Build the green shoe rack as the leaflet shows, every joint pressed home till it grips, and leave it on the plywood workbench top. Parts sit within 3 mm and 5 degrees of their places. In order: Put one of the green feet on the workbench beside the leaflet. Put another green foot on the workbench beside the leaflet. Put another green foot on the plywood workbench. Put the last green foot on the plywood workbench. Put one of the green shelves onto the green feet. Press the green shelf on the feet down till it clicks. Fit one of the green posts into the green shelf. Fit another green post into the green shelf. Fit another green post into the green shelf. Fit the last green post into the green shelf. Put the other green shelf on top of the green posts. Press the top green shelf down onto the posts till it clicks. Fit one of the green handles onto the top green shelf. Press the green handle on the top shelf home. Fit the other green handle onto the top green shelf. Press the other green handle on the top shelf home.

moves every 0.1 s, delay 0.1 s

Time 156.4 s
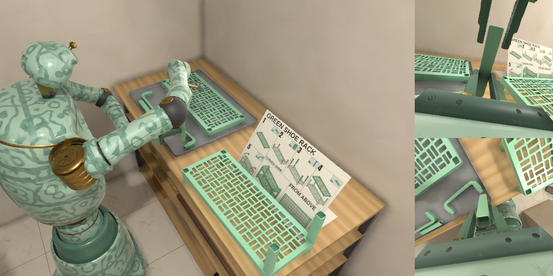C543 R470710511499600500525500403026e471648438 L468726508596500529529500404024e375715552

R500500499
R500499499500500500500
hold
hold
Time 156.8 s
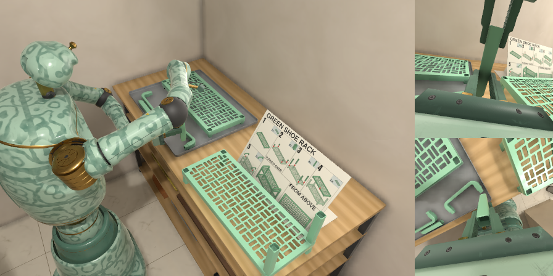C543 R470710510499600501525501403024e472648438 L468726508596500529529500404024e375715552

hold
R500500499 L499500500499499500516
hold
hold
L500499500500500500500
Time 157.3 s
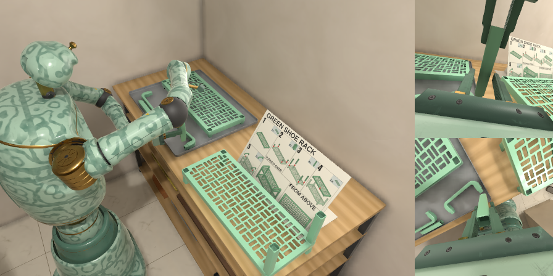C543 R470710510499600501525501403024e472648438 L468726509595500530530500405040e375715552

hold
L496499499
R500498500 L491499497
R501497499 L484499495
R504497498500499500500 L478500493e490504502
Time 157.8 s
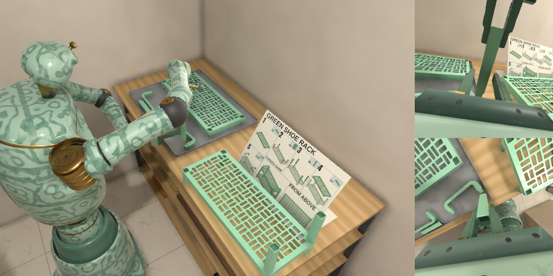C543 R471709510499600501525501403024e472648438 L466726508595500530530500405040e374716552

R514497494500497500500 L475501495501502502500
R526496489500494500500 L476501499503504506500
R539496484500491500500 L479503508505508513500
R548496480500490499500 L482504516507512518500
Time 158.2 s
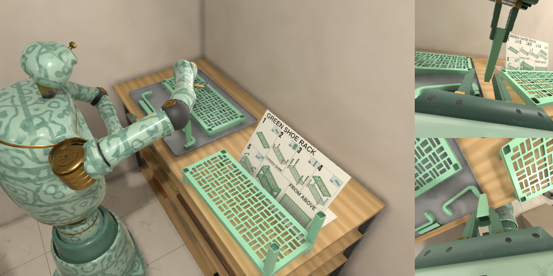C543 R479708507499600501532501405024e473648435 L455727507597506525525504403040e368716555

R552496478500489499500 L484505522508515522500e482449540
R552496478499488499500 L484506524509516525500e482439538
R551497479499489499500 L484506526509516526500e480436532
R546497481500490499500 L483505527509516526500
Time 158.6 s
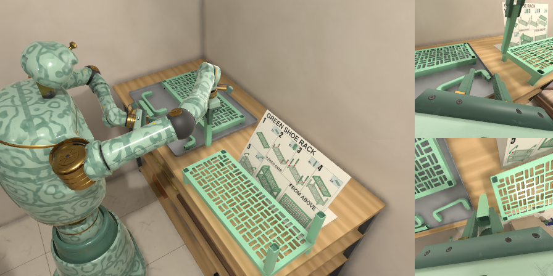C543 R501706498499600500547500412024e477652430 L448729516593536507499521402040e360696571

R535497485500493499500 L482505527509516527500
R523497490500495499500 L481505527509517527500
R510499496 L481505527508517527500e492441505
L481504528508516526500e499445500
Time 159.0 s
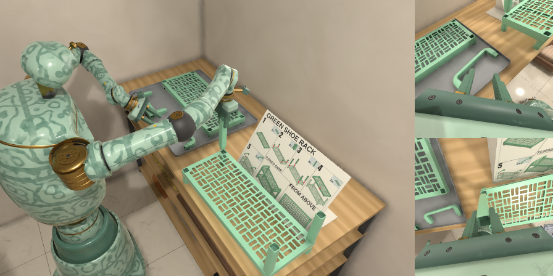C543 R515706492500600500556500417024e477655430 L440732528573568494466528410040e351672578

R500499500 L481502530509516526500e501461497
L480502530509516527500e503478497
L479502529509517527500e508484497
L479502529509517526500e512490497
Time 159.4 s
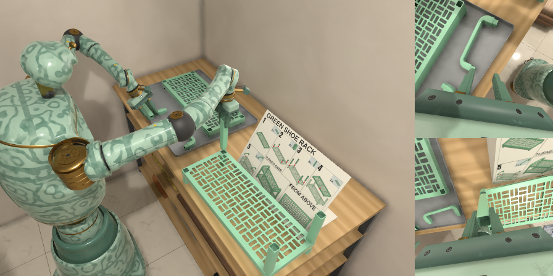C543 R515706492500600500556500417024e477655430 L432734541541591491437521425040e350655578

L481500529509516525500e515494497
L482500525508515523500
L487500519506511517500
L492499513504507511500
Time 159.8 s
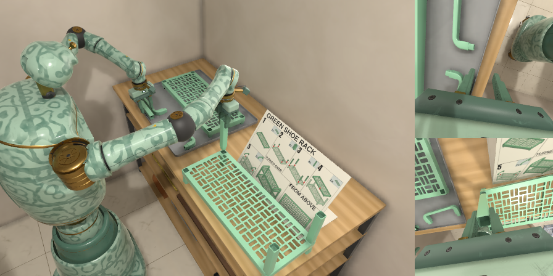C543 R515706492500600500556500417024e477655430 L424735552507600497417504444040e356652577

L496499507
hold
L499499500501500501500
hold
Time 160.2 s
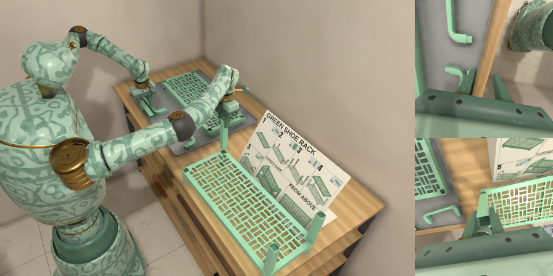C543 R515706492500600500556500417024e477655430 L423735555500600499415500447040e358651576

hold
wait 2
R500500500
R500503500
R500504500500500501500
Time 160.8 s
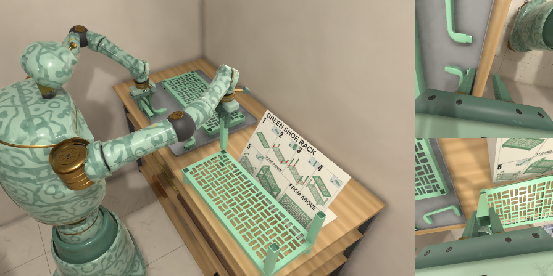C543 R515706492500600500556500417024e477655430 L423734555499600500415499447040e359651576

R501505499
R501505500
R500505500499501500500
R500505500
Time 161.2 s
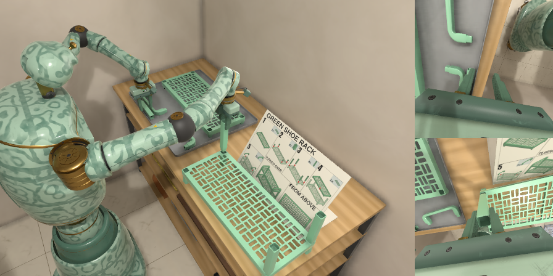C543 R515708492499600500556500417024e477657431 L423734555499600500415499447040e359651576

R500505500
R500505499
R500505499
R499505500
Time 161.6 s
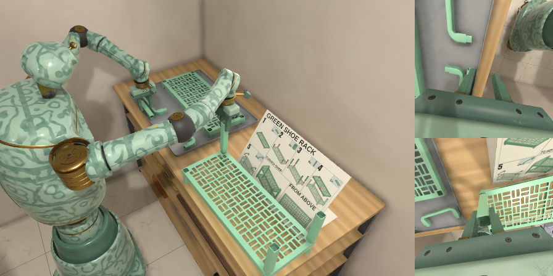C543 R515711492499600499555500416024e477658432 L423734555499600500415499447040e359651576

R499505500
R499505500
R500505499
R500504499
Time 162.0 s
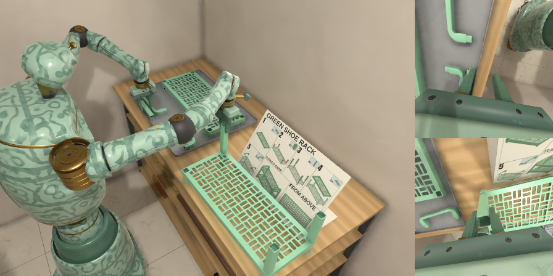C543 R515713493499600499555500416024e477659432 L423734555499600500415499447040e359651576

hold
hold
hold
R499500500
R499503500
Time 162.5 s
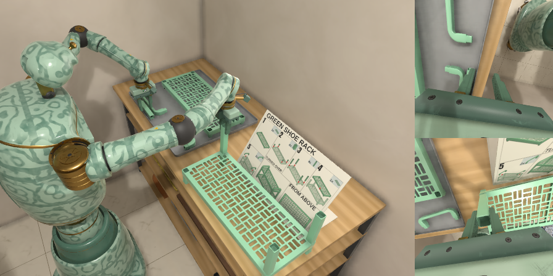C543 R515714492499600499555500416024e477660431 L423734555499600500415499447040e359651576

R499505500
R500506499
R500509499500500501500
R500512499
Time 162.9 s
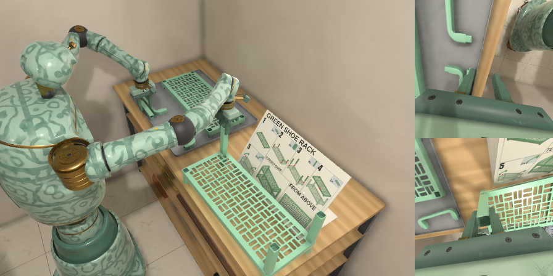C543 R515715492499600499555500416024e477660431 L422734555500600500415499447040e359651576

R500514500
R500516499
hold
hold
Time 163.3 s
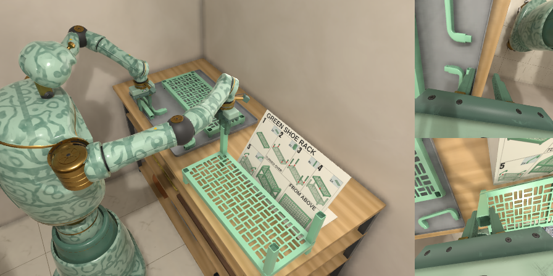C543 R515715492500600500555500417024e477661432 L422734555500600500415500447040e359651576

R501504500
R501505499499499501500
R500503499
R499499498
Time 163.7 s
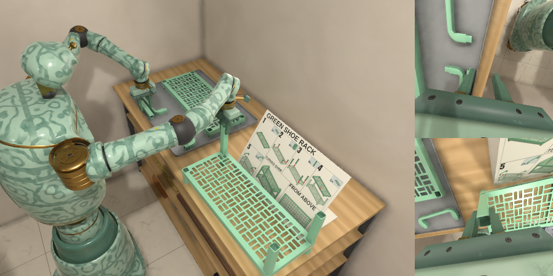C543 R515715493499600499555500417024e477661432 L423734555499600500415499447040e359651576

R500497498
R500495499
hold
hold
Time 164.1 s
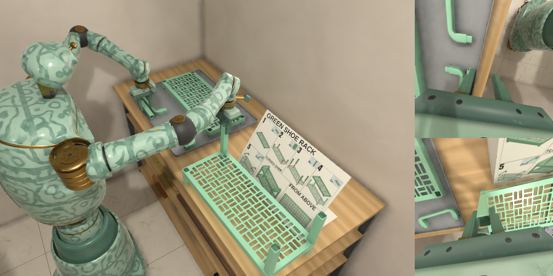C543 R516714492499600499556500417024e477660431 L423734555499600500415499447040e359651576

hold
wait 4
R501500499499501500500
R503501499
R502502499
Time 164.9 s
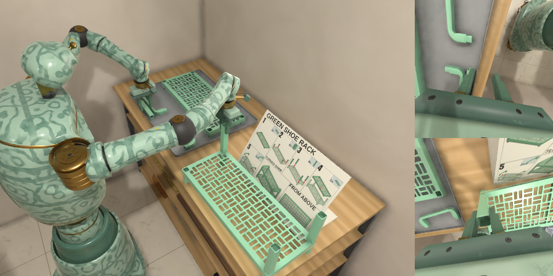C543 R516714492499600500555500417024e477660431 L423734555499600500415499447040e359651576

R500502499499501500518
hold
hold
hold
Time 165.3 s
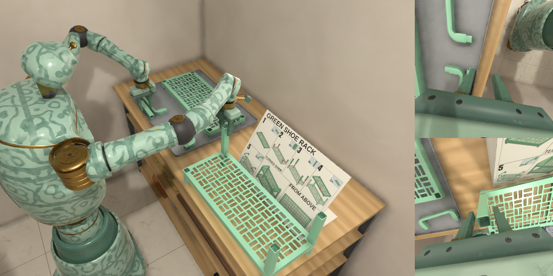C543 R516715492499600499554500416042e477661432 L423734555499600500415499447040e359651576

R500499500 L500500501
R500495500 L498503506
R499489500 L495507513500500499490
R499479500 L491513524
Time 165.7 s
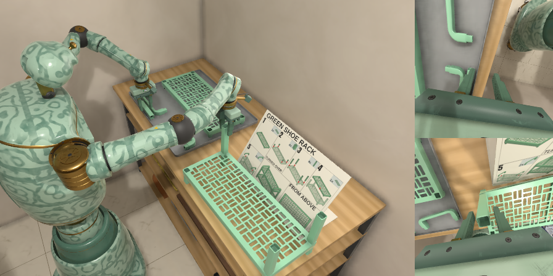C543 R517714492499600499554500416042e477660433 L423735556499600500415499447040e358651576

R499472499500499500500 L488518535
R496473493 L486521542
R491478485500498500500 L485523544e482521504
R484488472500496500500 L486522542e485521503
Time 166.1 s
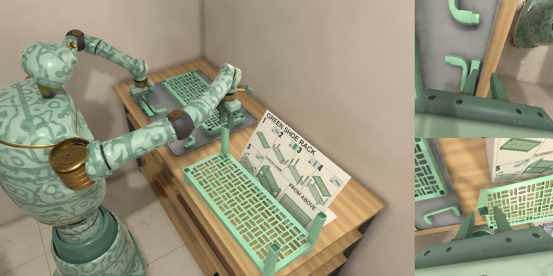C543 R516704491499600499555500417042e477655432 L418742570500600499415500447030e352657578

R477497461500494500500 L487520539e490516502
R473504455500493501500 L490514529e495511501
R472507452500492501500 L493509518e497505500
R471507452500492501500 L497504509
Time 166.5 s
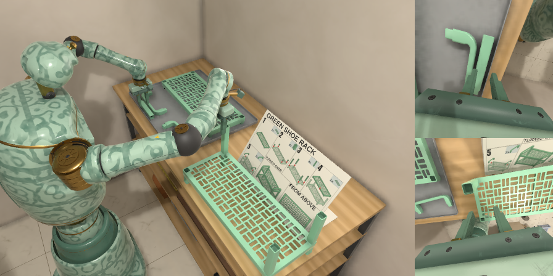C543 R507702477500600499561499421042e483652409 L413751586500600499415499447030e347665579

R470508452500493501500
R472508455500493501500
R476507459499493501500
R481505469499495501500
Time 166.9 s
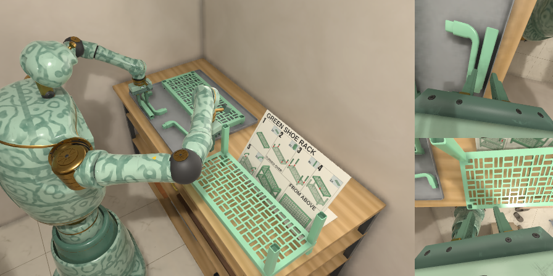C543 R496705457501600500570500428042e483654386 L412752588500600499415500447030e347665579

R487503480499497501500
R493502490
hold
hold
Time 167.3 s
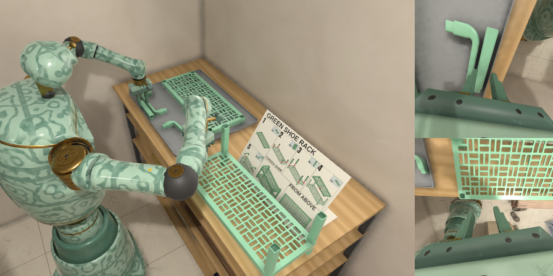C543 R490707448500600499573499432042e481655376 L412752588500600500415500447030e347665579

hold
R500499500
hold
hold
hold
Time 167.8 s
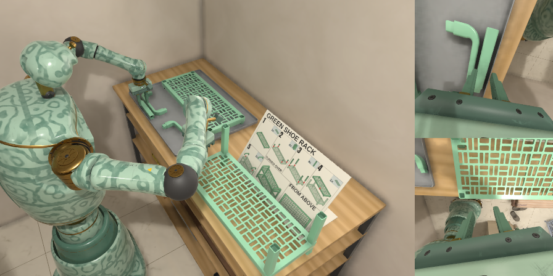C543 R490707448500600499573500432042e481655377 L412752588500600500415500447030e347665579

L501501498500500500470
L502502497
L504504496
L505506496
L504506496
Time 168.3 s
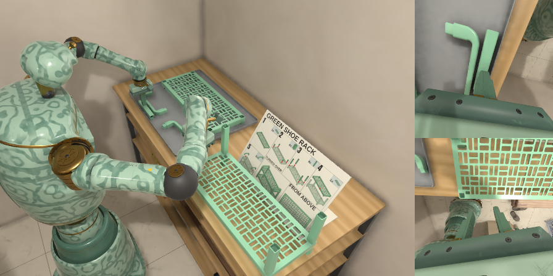C543 R490707448500600499573500432042e481655377 L413753587500600500415500447000e348665579

L503505496
L501505498
L500504499
L500503500
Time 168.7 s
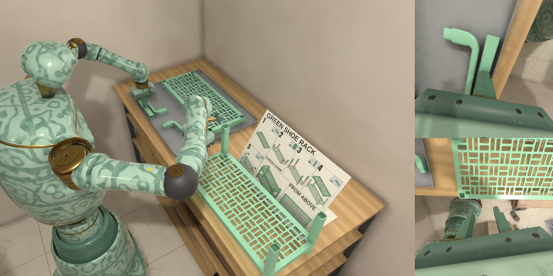C543 R490707448500600499573500432042e481655377 L415756586500600500415500447000e350667579

L500502500
L499502499
L498502498
L496502498
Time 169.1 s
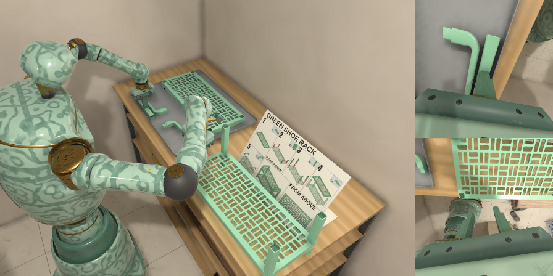C543 R490707448500600499573500432042e481655377 L415756586500600500415500447000e350667579

L496503497
L496503498500500500500
L496502498
L496501498
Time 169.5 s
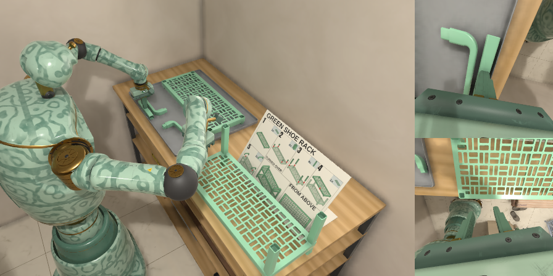C543 R490707448500600499573500432042e481655377 L414756585501600500415501447000e349667579

L497499499
L498496500
L499492501500500500530
L498490503
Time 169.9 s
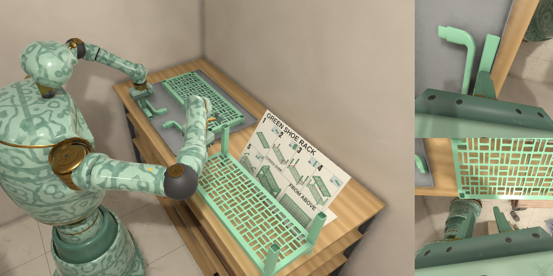C543 R490707448500600499573500432042e481655377 L413756585500600500415500447000e348666579

L497490505
L497491506
L498493505
L499496502
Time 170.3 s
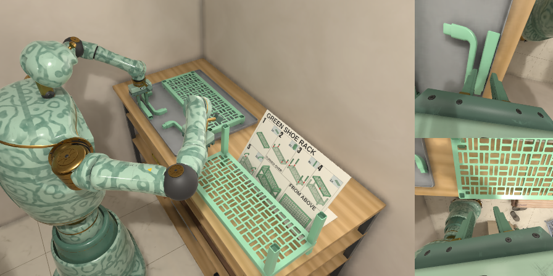C543 R490707448500600499573500432042e481655377 L412752587500600500415500447030e346665579

hold
hold
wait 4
L499502500
L499504500
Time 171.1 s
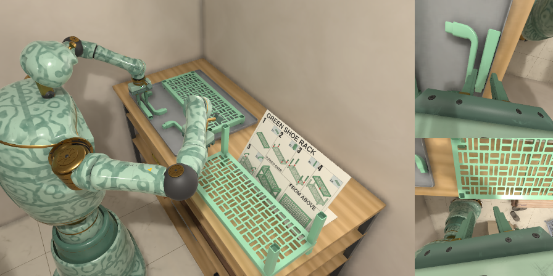C543 R490707448500600499573500432042e481655377 L412751587500600500415500447030e346665579

L500507500
L500510500
L499512500
L499511500
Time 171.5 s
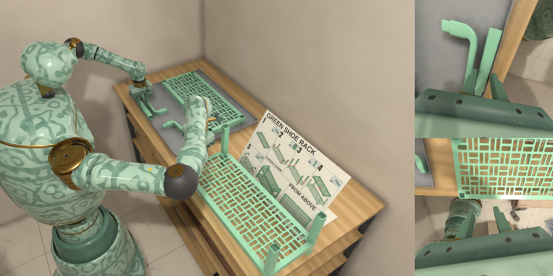C543 R490707448500600499573500432042e481655377 L412755587500600500415500447030e347666579

L500508500
L499505500
L500502499
hold
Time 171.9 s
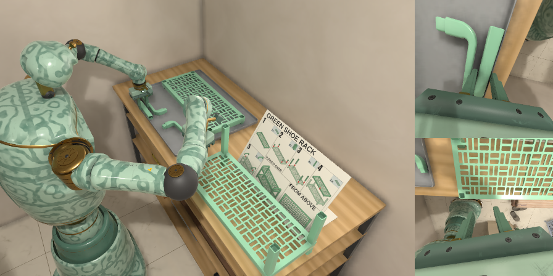C543 R490707448500600499573500432042e481655377 L412758588500600500415500447030e348668579

hold
L499499500500500500470
hold
hold
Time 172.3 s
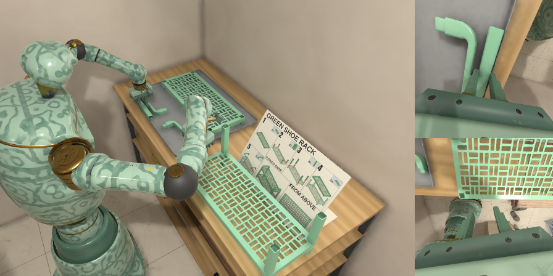C543 R490707448500600499573500432042e481655377 L412758587500600500415500447024e348668579

L500500500
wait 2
R497498507500502500500 L500496500
R494497516500504500500 L500492500
R489494529500507500500 L499487500
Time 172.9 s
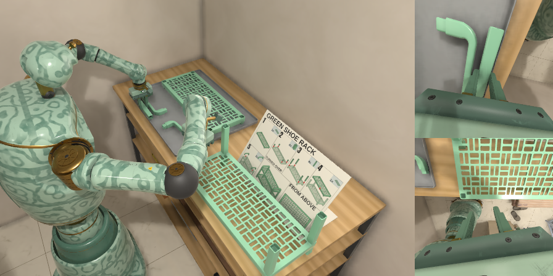C543 R489706450500600499572500431042e481654378 L412757587500600500415500447023e348668579

R486492541501510500500 L499481499
R483490549501512500500 L501475496499499499500e493486500
R481489551500512500500 L505472492498498496500
R481489552500513499500 L513475482496494491500
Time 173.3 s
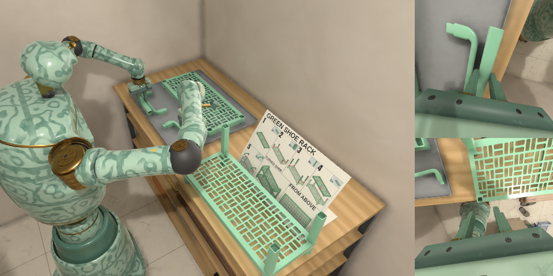C543 R483703468499600499561500421042e483650393 L412748587502600500416502447023e345664579

R481489553501513499500 L521480471494490485500
R481489554501513500500 L529486461492486479500
R482489553501513500500 L533490454491484475500
R482490551501512499500 L535491452491483474500
